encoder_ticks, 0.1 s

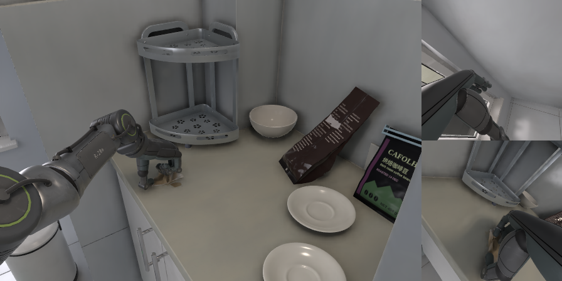R joints -17 46 104 22 -52 40, 418 -602 847, 0 0 -100, 90 -44 1, 27, tips 19 25 128, 20 87 130, 7 52 89, -12 48 78, -25 47 71. L joints 31 49 97 45 -88 14, 688 496 1150, 0 0 -100, -100 0 0, 114, tips 18 13 147, 25 -124 148, 5 -124 149, -15 -125 145, -33 -123 122. Torso joints 896. Camera -218 -909 1405, 82 21 -54, 22 -97 -3
1850,2574,3229,2296,1455,2504,27,19,25,128,20,87,130,7,52,89,-12,48,78,-25,47,71,2400,2610,3156,2566,1047,2208,114,18,13,147,25,-124,148,5,-124,149,-15,-125,145,-33,-123,122,896

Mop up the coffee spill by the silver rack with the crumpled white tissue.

1832,2624,3181,2351,1518,2493,27,20,25,128,19,87,130,7,52,89,-12,48,78,-25,47,71,2401,2608,3155,2564,1046,2208,114,18,13,147,25,-124,148,5,-124,149,-15,-125,145,-33,-123,122,895
